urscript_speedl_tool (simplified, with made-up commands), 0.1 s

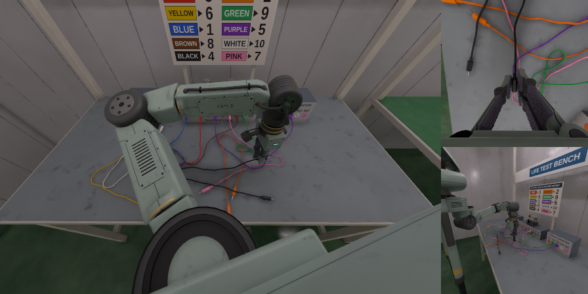R 143 438 299, 0 100 0, -22 0 98, 11. Base. Head -18 52. Camera 525, 0 79 62, 100 0 0

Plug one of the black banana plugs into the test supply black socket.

speedl(in_tool([0.207, 0.165, -0.040, -0.02, 0.02, -0.93]), a=5)
rq_move(255)
set_base([0.000, 0.000, 0.00])
set_head([0.00, 0.00])
